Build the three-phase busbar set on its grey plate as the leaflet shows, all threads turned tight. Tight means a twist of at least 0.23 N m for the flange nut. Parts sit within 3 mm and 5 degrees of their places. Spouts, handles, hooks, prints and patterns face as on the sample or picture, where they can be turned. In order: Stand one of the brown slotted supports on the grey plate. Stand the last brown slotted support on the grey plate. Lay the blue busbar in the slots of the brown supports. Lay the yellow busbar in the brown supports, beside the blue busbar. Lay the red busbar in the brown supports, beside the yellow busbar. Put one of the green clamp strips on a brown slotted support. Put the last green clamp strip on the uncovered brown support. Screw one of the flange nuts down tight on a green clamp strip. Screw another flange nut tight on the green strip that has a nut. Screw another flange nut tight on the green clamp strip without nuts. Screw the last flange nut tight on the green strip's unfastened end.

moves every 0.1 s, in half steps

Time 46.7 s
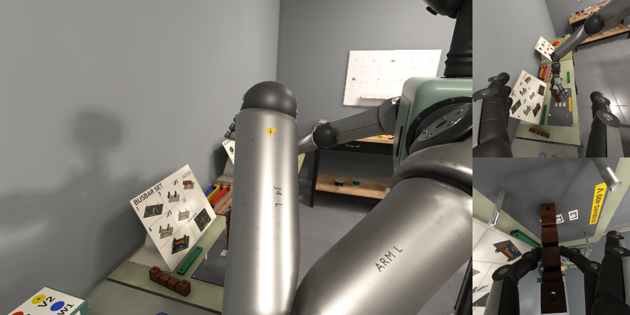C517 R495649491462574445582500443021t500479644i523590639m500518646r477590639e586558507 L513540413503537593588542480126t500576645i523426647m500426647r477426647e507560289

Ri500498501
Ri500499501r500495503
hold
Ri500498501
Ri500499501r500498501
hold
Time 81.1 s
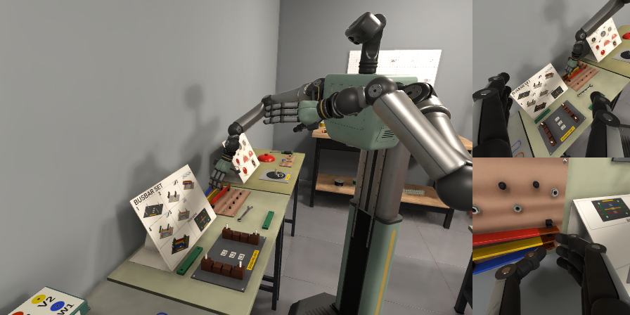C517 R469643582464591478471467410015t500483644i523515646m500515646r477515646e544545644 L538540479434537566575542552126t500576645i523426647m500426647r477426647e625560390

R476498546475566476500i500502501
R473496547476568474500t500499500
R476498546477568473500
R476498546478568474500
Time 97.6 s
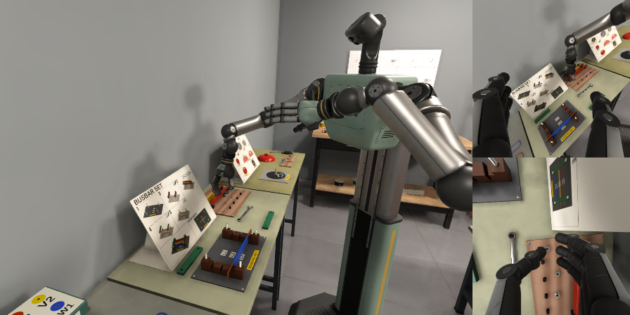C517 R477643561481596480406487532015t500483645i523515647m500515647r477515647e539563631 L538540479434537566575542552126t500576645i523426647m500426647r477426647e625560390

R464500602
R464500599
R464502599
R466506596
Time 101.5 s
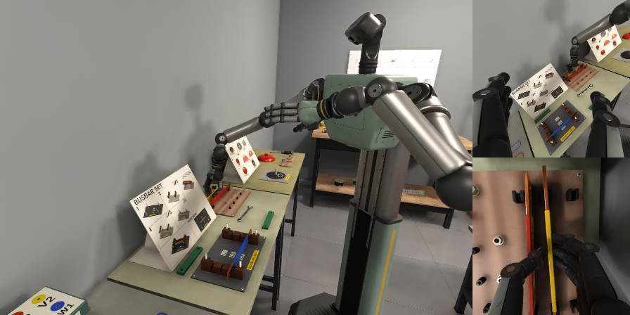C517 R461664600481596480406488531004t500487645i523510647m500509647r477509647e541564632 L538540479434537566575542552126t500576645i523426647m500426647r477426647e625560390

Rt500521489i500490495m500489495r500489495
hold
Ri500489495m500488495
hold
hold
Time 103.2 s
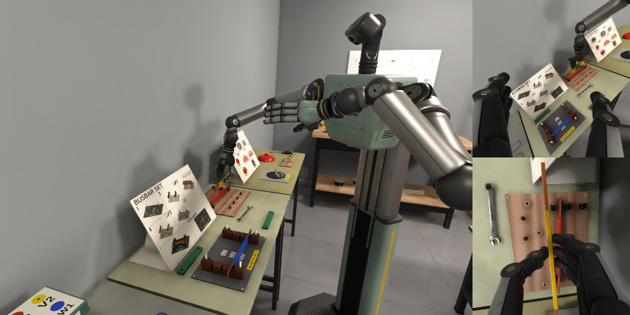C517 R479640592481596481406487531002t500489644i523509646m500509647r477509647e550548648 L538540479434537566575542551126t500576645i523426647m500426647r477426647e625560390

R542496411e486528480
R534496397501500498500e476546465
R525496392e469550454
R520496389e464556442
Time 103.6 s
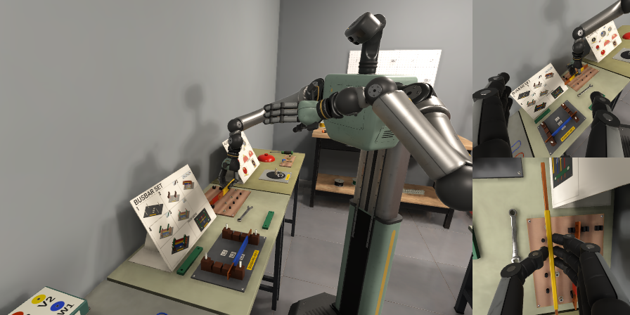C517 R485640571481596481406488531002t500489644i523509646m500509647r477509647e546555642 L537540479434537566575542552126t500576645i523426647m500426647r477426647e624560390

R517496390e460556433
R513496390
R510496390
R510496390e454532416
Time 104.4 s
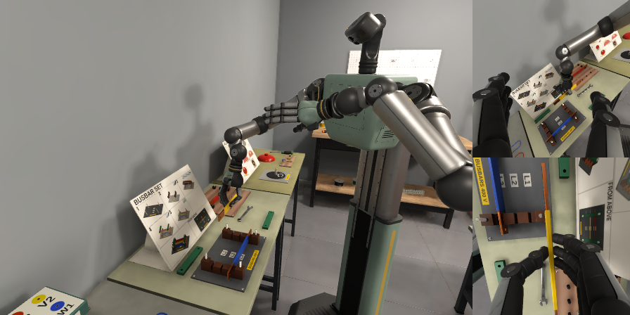C517 R489640523481596481406488531002t500489644i523509646m500509647r477508647e528569609 L538540479434537565574542552126t500576645i523426647m500426647r477426647e625560390

R509496392e471510398
R509498392e477510395
R511498393e483506393
R512500394e489502395
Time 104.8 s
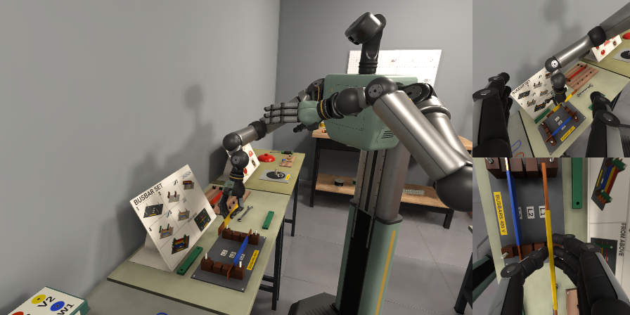C517 R490640499482596481406488531002t500489644i523509646m500509647r477508647e523571587 L538540478434537566575542552126t500576645i523426647m500426647r477426647e625560390

R510504395500500500500
R509510399
R510516411
R507522432
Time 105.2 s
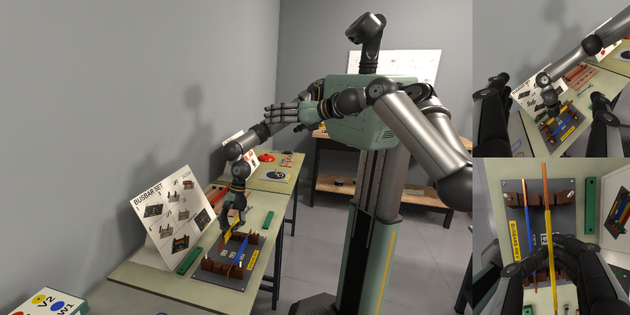C517 R492644478482596481406489531002t500489644i523509646m500509647r477508647e523571566 L538540478434536566574542552126t500576645i523426647m500426647r477426647e625560390

R505530455
R504536481
R504538498e519524490
R502530504e519526495
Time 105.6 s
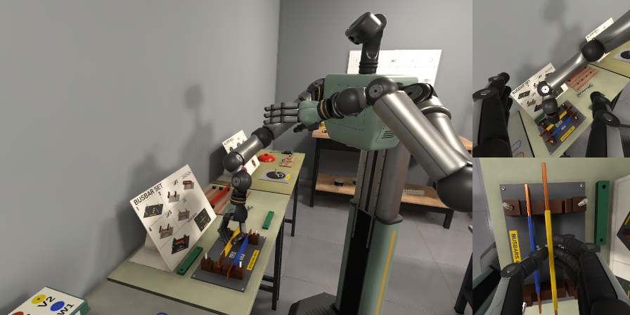C517 R492652473482596481406489531002t500489644i523509646m500509647r477508647e527574559 L538540478434536566574542552126t500576645i523426647m500426647r477426647e625560390

R501518505e514516496
hold
R503498502
hold
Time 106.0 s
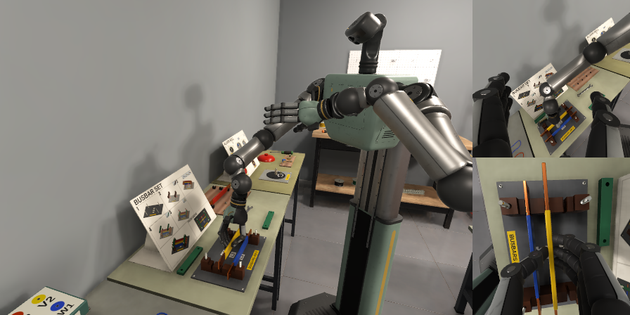C517 R492654473482596480406489531002t500489644i523509646m500509647r477508647e529576559 L538540478434536566574542552126t500576645i523426647m500426647r477426647e625560390

hold
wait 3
R500496504
R500496507
hold
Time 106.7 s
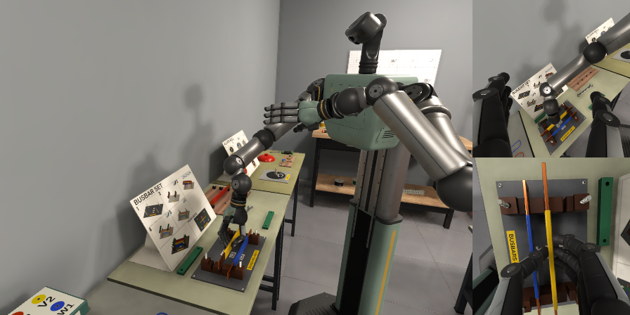C517 R492654474482596480406489531002t500489644i523509646m500509647r477508647e529577559 L538540478434536566575542552126t500576645i523426647m500426647r477426647e625560390

hold
hold
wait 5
R502500501504502500500
R502506501507502500500
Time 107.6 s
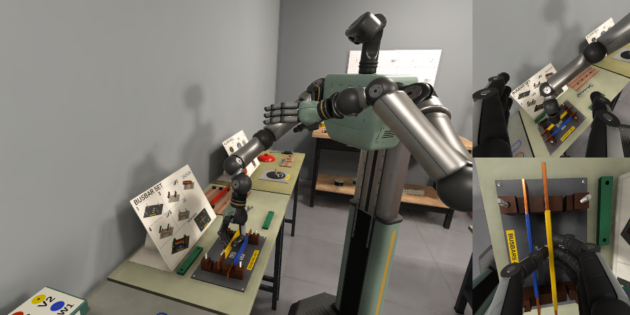C517 R492655474482597482406488531002t500489644i523509646m500509647r477508647e529576558 L538540478434536566575542552126t500576645i523426647m500426647r477426647e625560390

R502506501507502500500
R503502502504502500500
hold
hold
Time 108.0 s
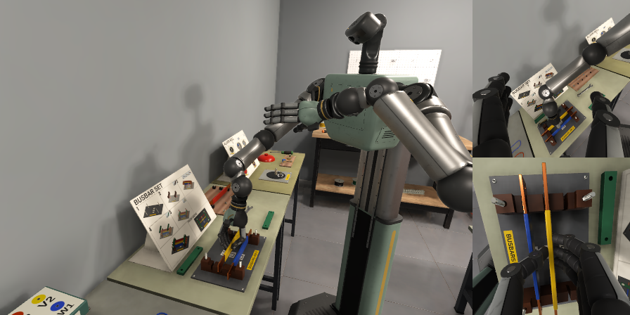C517 R492656474482597485406487532002t500489644i523509646m500509647r477508647e529576556 L538540478434536566575542552126t500576645i523426647m500426647r477426647e625560390

hold
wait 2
R501496503
hold
R501498505
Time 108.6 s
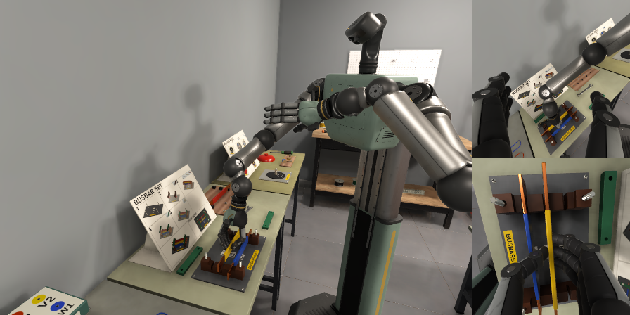C517 R492656474482597485406487532002t500489644i523509646m500509647r477508647e529576556 L538540478434536566575542552126t500576645i523426647m500426647r477426647e625560390

R501502505
R502504504
R503504502
R501504503
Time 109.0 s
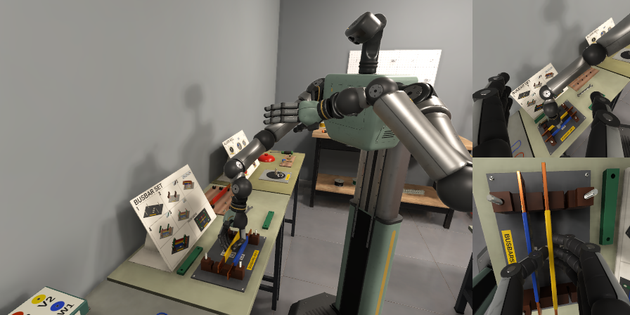C517 R492658474482597485406487532002t500489644i523509646m500509647r477508647e530576556 L538540478434536566575542552126t500576645i523426647m500426647r477426647e625560390

R501504503
R502504504
hold
hold
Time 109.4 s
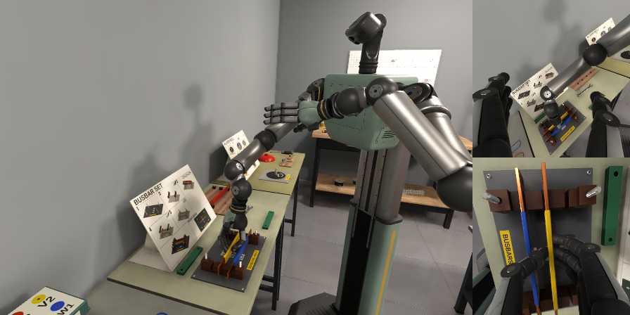C517 R492660474482597485406487532002t500489644i523509646m500509647r477508647e530577556 L538540478434536566575542552126t500576645i523426647m500426647r477426647e625560390

hold
R502502501
R502508501
R502508504
R502504504
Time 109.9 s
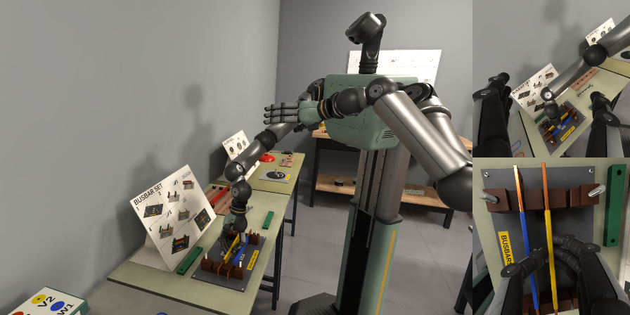C517 R492662474482597485406487532002t500489644i523509646m500509647r477508647e531577555 L538540478434536566575542552126t500576645i523426647m500426647r477426647e625560390

R501500503t500519491r500487494
R501496503
hold
hold
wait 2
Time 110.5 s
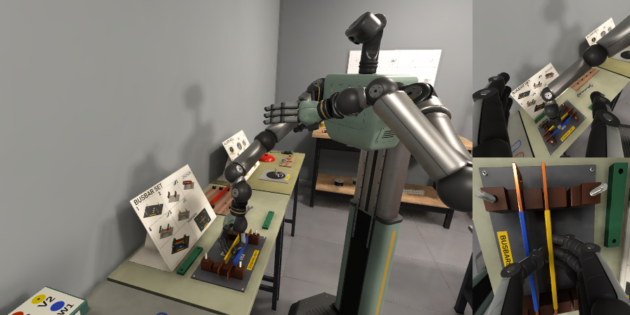C517 R492662474482597485406487532002t500489645i523509646m500509647r477508647e531577555 L538540478434536566575542552126t500576645i523426647m500426647r477426647e625560390

R501496503
R501498503
hold
R501500503499500502500t500510496i500496499m500494498r500494498
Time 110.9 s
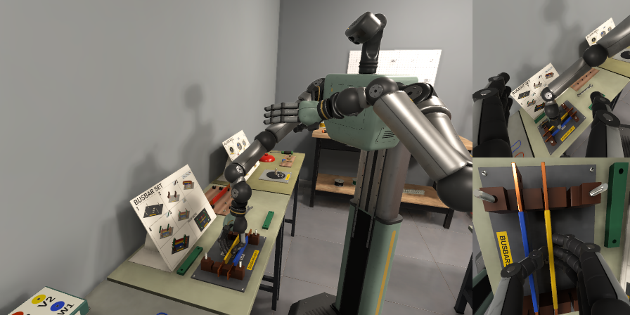C517 R492662474482597485406487532002t500489645i523509646m500509647r477508647e531577555 L538540478434536566574542552126t500576645i523426647m500426647r477426647e625560390

Rt500501500i500499500m500499500r500499500
Rt500499500i500501500m500501500r500501500
hold
Rt500499499i500501499m500501499r500501499
Ri500501500m500501500r500501500
Rt500497500i500503500m500503500r500503500
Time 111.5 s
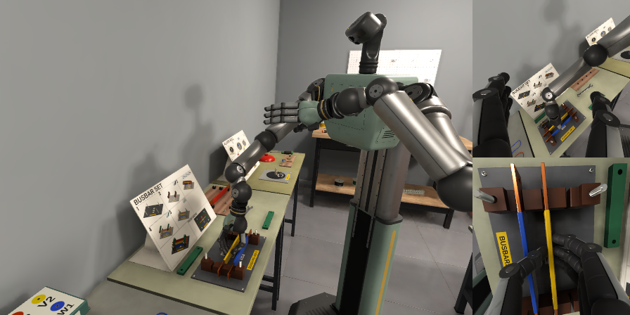C517 R492662474481597485406487532006t500486645i523511646m500510647r477510647e531578555 L538540478434536566575542552126t500576645i523426647m500426647r477426647e625560390

Rt500497500m500503500r500503500
Rt500496500i500502500
R503486502
R503464502
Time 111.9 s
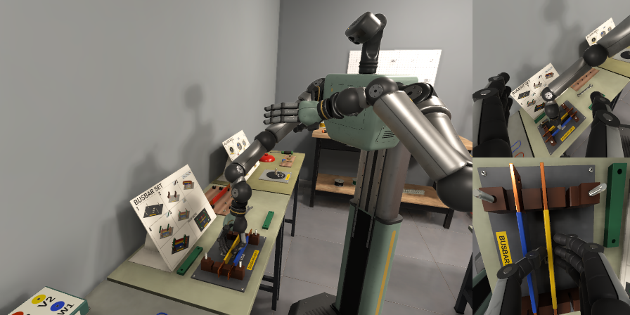C517 R492662474481597485406487532012t500483645i523513646m500513647r477513647e531578555 L538540478434536566575542552126t500576645i523426647m500426647r477426647e625560390

R501444503t500499500m500502500r500502500
R500436504t500501500i500501500
R498440515t500499500i500504500m500504500r500504500
R494452534m500503500
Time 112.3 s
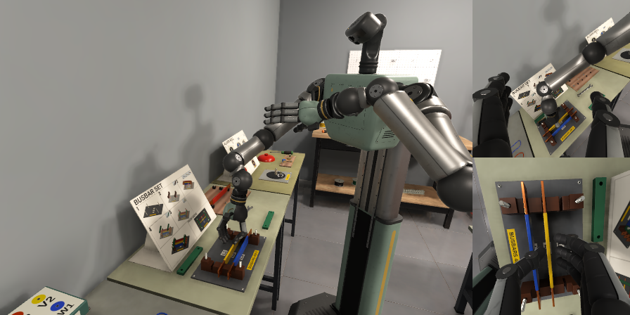C517 R492649475481597484406486532014t500483645i523514646m500515647r477515647e528575558 L538540478434536566574542552126t500576645i523426647m500426647r477426647e625560390

R491464560498500499500
R489474584
R487484599498500499500e490500586
R484490608498502499500
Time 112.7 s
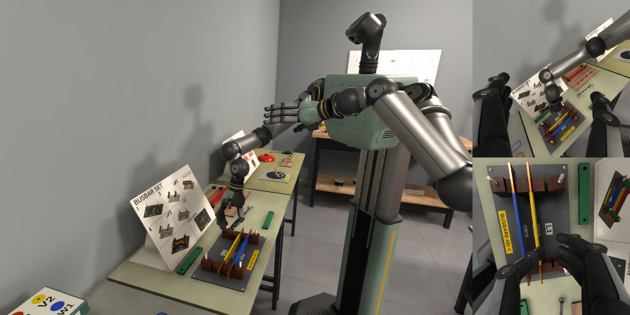C517 R489643491481597483406487533018t500482645i523517646m500517647r477517647e526576573 L538540478434536566575542552126t500576645i523426647m500426647r477426647e625560390

R485494611498502499500
R485498611
R482498612497500501500
R483500610
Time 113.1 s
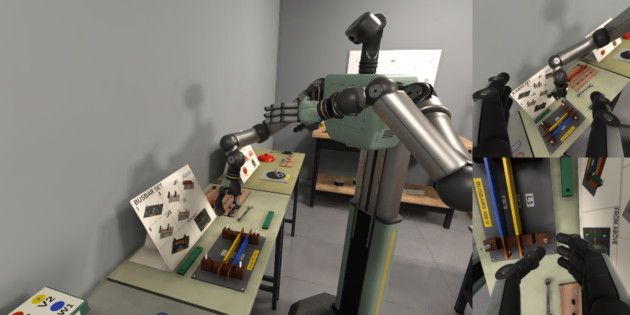C517 R485643515480596482407487533018t500481645i523517646m500517647r477517647e528576595 L538540478434536566575542552126t500576645i523426647m500426647r477426647e625560390

R485500611497502501500
R484498608
R482498612497502501500
R485498611
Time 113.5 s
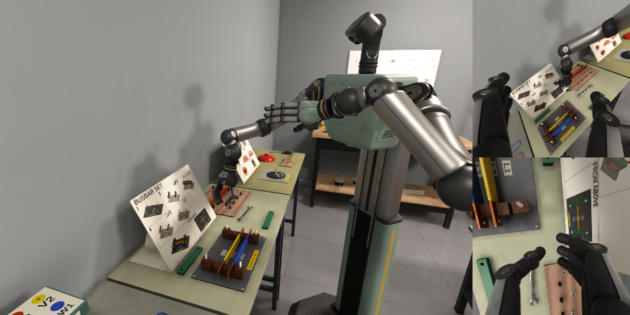C517 R481643538479596481407487535018t500481645i523517646m500517647r477517647e534572615 L538540479434536566575542552126t500576645i523426647m500426647r477426647e625560390

R485500611497500501500e529464579
R483500610e527458573
R484498608497502501500
R485498611497502501500
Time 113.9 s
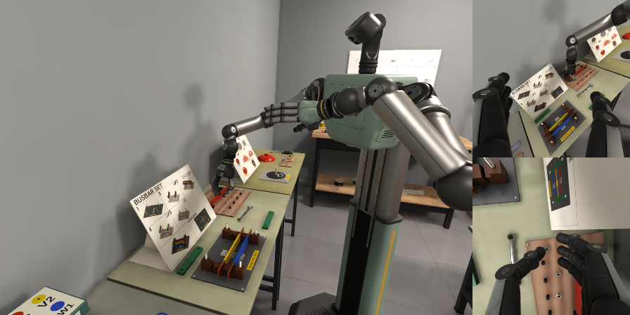C517 R477643562479596479407487535018t500481645i523517646m500517647r477517647e541564632 L538540479434537566575542552126t500576645i523426647m500426647r477426647e625560390

R485500611
R484500608497502501500
R486504605
R488508597
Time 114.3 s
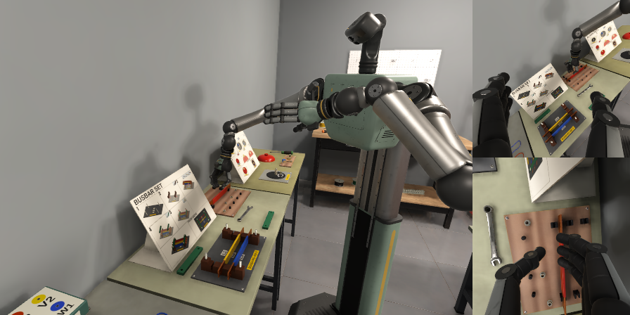C517 R473644585479595478408488536018t500481645i523517646m500517647r477517647e547555643 L538540479434537566575542552126t500576645i523426647m500426647r477426647e625560390

R490516582499500502500
R493522556
R497522533
R501518514
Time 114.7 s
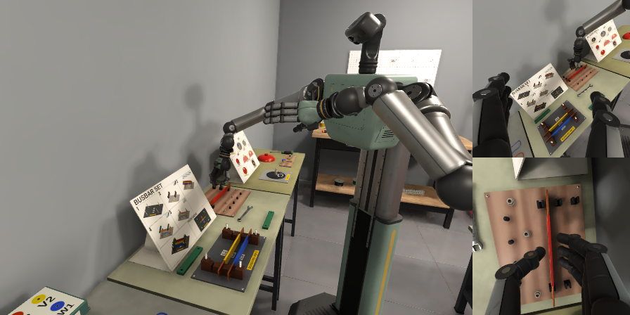C517 R471648599478595477408488536018t500481645i523517646m500517647r477517647e550553645 L538540479434537566575542552126t500576645i523426647m500426647r477426647e625560390

R503512502
hold
hold
hold
hold
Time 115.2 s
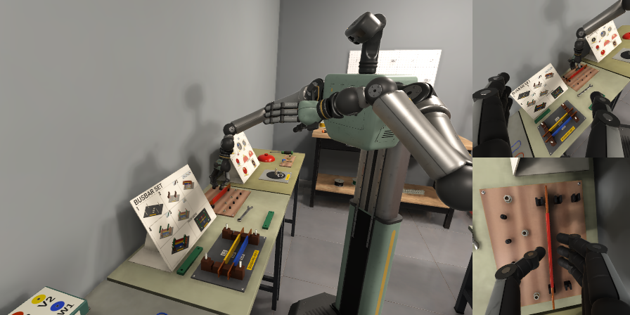C517 R471650600478595477408488536018t500481645i523517646m500517647r477517647e550554645 L538540479434537566575542552126t500576645i523426647m500426647r477426647e625560390

hold
R502498497
R503498495
hold
hold
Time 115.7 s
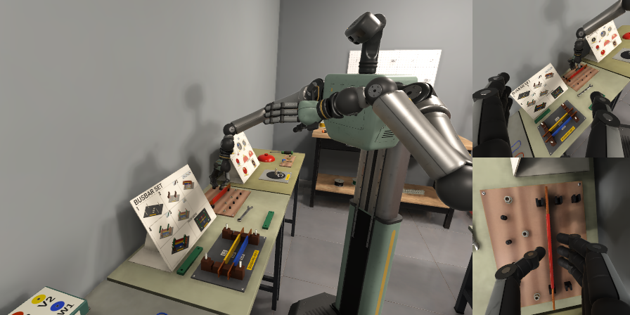C517 R471650599478595477408488536018t500481645i523517646m500517647r477517647e550554645 L538540479434537566575542552126t500576645i523426647m500426647r477426647e625560390

hold
R499514497498502499500
R499532495
R500544493
R500546496
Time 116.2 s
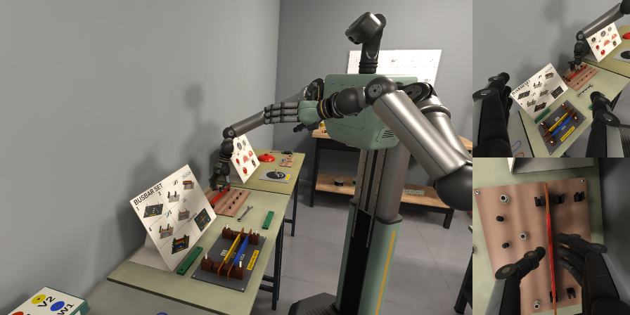C517 R471656598479595477408489537018t500481645i523517646m500517647r477517647e549558642 L538540479434537566575542552126t500576645i523426647m500426647r477426647e625560390

R501540498
R503528499
R504518500
R504512500
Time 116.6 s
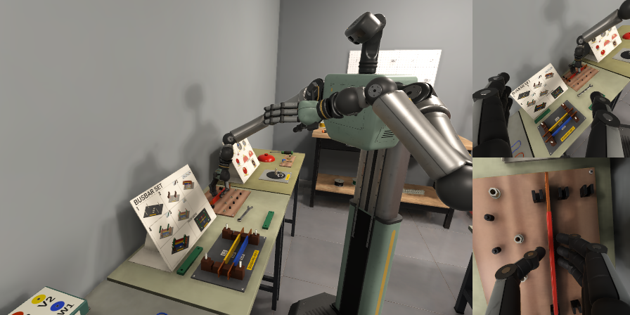C517 R470664598479595477408489537018t500481645i523517646m500517647r477517647e548562640 L538540479434537566575542552126t500576645i523426647m500426647r477426647e625560390

hold
hold
Rt500501500i500499500m500498500r500498500
Rt500504500i500496500m500495500r500495500
Rm500495500
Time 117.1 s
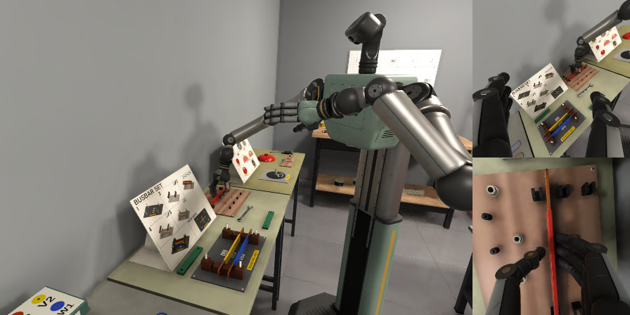C517 R470665598479595477408489537016t500482645i523516646m500516647r477515647e548563639 L538540479434537566575542552126t500576645i523426647m500426647r477426647e625560390

Rt500504500i500496500m500495500r500495500
Rt500504500i500496500m500495500r500495500
Rt500504500i500496500m500495500r500495500
Rt500504501i500496501m500494500r500495500
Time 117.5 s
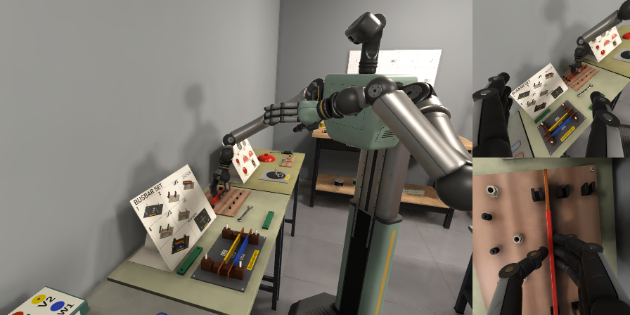C517 R470664598479595477408489537006t500487645i523512646m500511647r477510647e548563639 L538540479434537566575542552126t500576645i523426647m500426647r477426647e625560390

Rt500502500i500496500m500499499r500499499
Rt500503499i500499500m500497499r500498499
Rt500511494i500495497m500493496r500494497
Rt500518491i500492496m500489496r500489496
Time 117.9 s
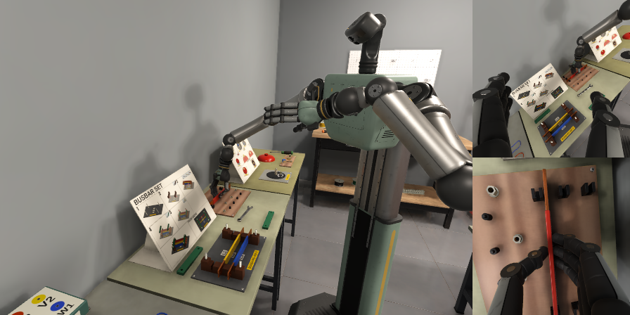C517 R470664598479595477408489537004t500488645i523510647m500510647r477509647e548563639 L538540479434537566575542552126t500576645i523426647m500426647r477426647e625560390

Rt500520489i500490495m500488495r500488495
Rm500488495
hold
hold
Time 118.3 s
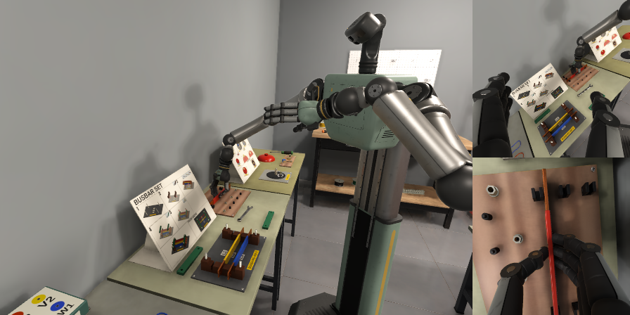C517 R470665598479595477408489537002t500489644i523509646m500509647r477508646e548563639 L538540479434537566575542552126t500576645i523426647m500426647r477426647e625560390

R502480501
R502462501
R500440500
R505422499
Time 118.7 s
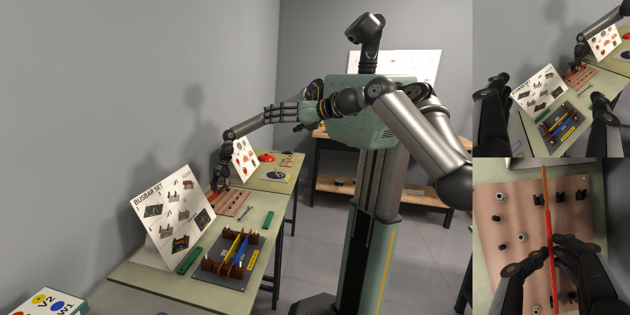C517 R470656598479595477408488537002t500489644i523509646m500509647r477508647e549559642 L537540479434537566575542552126t500576645i523426647m500426647r477426647e625560390

R510412499
R519416499e507448527
R531434499e514448529
R541458496500502500500e516456525
